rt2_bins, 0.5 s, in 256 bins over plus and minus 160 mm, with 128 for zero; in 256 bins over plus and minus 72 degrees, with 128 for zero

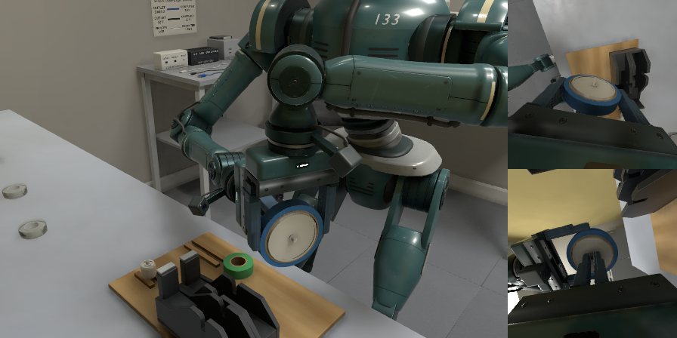R 483 80 156, 49 87 1, 0 1 -100, 8. L 496 103 161, 0 0 -100, 87 -50 0, 93. Base. Camera 902 349 466, -73 -55 -41, -60 80 0

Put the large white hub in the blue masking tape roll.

0 124 122 128 128 128 128 219 128 128 128 128 128 128 63 128 128 128
